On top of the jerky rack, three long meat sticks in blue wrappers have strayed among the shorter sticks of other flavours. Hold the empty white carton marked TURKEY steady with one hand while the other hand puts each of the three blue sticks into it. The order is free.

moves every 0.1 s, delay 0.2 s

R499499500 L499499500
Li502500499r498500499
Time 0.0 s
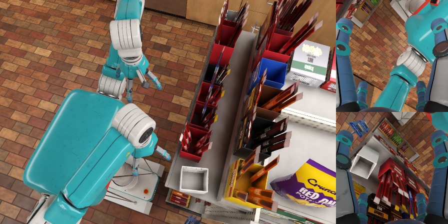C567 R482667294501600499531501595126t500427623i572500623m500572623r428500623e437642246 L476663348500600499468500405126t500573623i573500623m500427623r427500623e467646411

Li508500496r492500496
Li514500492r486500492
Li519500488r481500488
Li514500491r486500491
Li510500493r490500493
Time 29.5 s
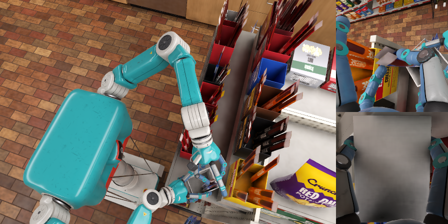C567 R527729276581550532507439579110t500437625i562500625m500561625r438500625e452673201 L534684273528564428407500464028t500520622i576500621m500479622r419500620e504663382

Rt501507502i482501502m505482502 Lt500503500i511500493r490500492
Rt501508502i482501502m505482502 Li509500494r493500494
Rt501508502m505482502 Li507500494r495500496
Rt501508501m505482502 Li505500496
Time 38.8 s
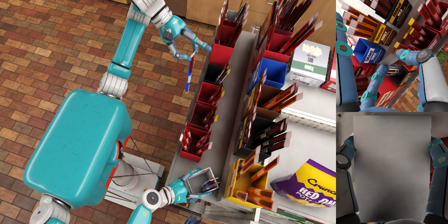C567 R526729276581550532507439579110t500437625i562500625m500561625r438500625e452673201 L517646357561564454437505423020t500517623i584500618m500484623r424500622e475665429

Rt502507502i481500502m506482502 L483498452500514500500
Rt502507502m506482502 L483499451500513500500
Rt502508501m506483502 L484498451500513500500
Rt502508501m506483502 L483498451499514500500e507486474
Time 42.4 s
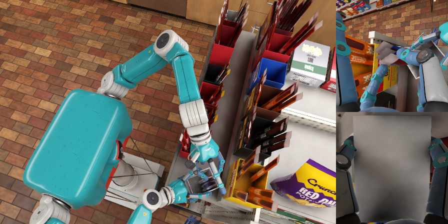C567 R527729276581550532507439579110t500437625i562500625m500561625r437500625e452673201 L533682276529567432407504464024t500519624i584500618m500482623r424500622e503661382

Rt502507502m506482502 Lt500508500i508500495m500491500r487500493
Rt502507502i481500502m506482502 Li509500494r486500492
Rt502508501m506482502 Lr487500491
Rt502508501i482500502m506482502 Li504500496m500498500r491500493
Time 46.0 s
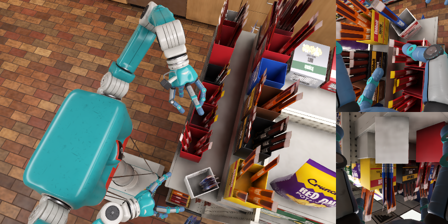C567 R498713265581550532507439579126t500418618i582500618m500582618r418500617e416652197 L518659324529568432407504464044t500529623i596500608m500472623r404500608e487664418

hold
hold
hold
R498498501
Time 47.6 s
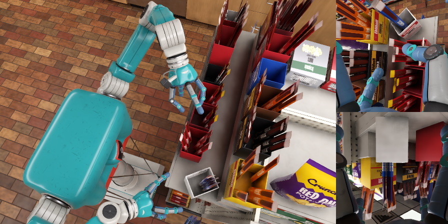C567 R498713265581550531507439579126t500418618i582500618m500582618r418500617e415650199 L517659324529567432407504464044t500529623i596500608m500472623r404500608e487664419

hold
hold
hold
hold
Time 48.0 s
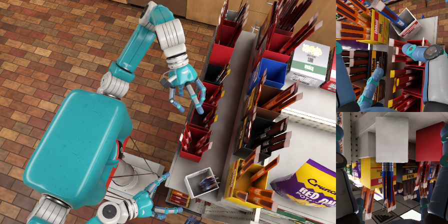C567 R498713265581550531507439579126t500418618i582500618m500582618r418500617e415650199 L517659324529567432407504464044t500529623i596500608m500472623r404500608e487664419

hold
hold
hold
hold
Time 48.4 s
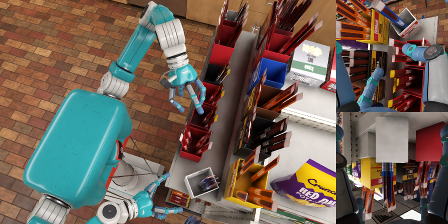C567 R498713265581550531507439579126t500418618i582500618m500582618r418500617e415650199 L517659324529567432407504464044t500529623i596500608m500472623r404500608e487664419

done
